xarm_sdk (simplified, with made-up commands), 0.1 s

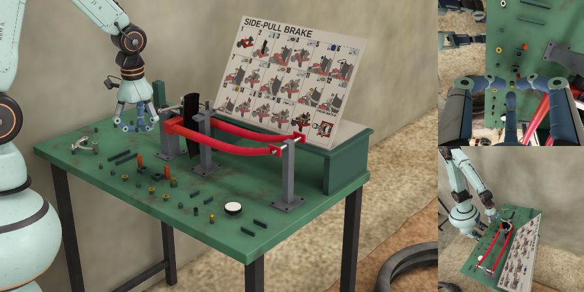R 298 -159 147, 2 -1 -100, 83 -55 2, 19, tips 0 -18 132, 15 9 132, -15 8 132. Base. Camera -912 -1121 826, 78 46 -43, 50 -87 -3
arm.set_servo_cartesian([297.6, -159.0, 147.3, 178.8, -0.2, 56.6])
arm.set_gripper_position(114)
arm.move_thumb(0.0, -17.9, 132.2)
arm.move_index(15.2, 8.7, 132.5)
arm.move_middle(-14.9, 8.4, 132.3)
base.move(0.0, 0.0, 0.0)

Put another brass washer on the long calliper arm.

arm.set_servo_cartesian([279.9, -138.2, 104.9, 179.4, -0.1, 60.4])
arm.set_gripper_position(115)
arm.move_thumb(0.0, -17.8, 132.2)
arm.move_index(15.2, 8.4, 132.5)
arm.move_middle(-15.3, 8.7, 132.3)
